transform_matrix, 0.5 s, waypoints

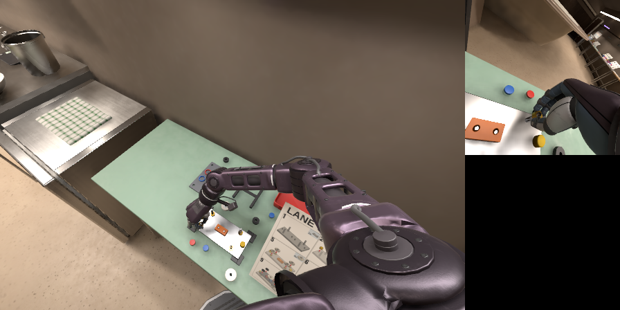R 402 -53 55, 0 0 -100, -18 98 0, 9, tips 13 27 105, 20 48 105, 6 49 105, -9 34 50, -18 34 45. Base. Camera 119 -36 758, 56 -27 -78, -44 -90 0
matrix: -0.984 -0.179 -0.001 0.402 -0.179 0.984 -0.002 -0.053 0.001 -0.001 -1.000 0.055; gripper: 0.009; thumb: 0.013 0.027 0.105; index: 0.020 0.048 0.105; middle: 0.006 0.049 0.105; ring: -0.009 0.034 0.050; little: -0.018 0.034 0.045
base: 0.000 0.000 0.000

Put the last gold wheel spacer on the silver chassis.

matrix: -0.984 -0.179 0.001 0.401 -0.179 0.984 -0.002 -0.053 0.000 -0.002 -1.000 0.041; gripper: 0.000; thumb: 0.014 0.034 0.103; index: 0.019 0.043 0.103; middle: 0.006 0.047 0.104; ring: -0.009 0.035 0.050; little: -0.018 0.034 0.046
